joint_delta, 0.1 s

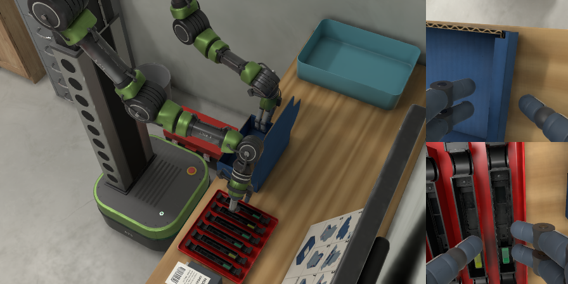R joints -7 27 56 -37 -89 -78, 616 -217 76, 1 4 -100, 3 100 4, 25, tips 0 -22 146, 12 21 147, -12 20 147. L joints -13 13 75 -26 -94 -78, 534 128 62, -1 -24 -97, 2 97 -24, 39, tips 0 29 146, 12 -28 147, -12 -28 147. Torso joints 759. Base. Camera 1010 -933 1522, -33 49 -80, 86 50 -5

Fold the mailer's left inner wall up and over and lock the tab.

R500500500500501500500t500500500i500500500m500500500 L501503479501515507477t500488500i500512500m500512500 B500500500
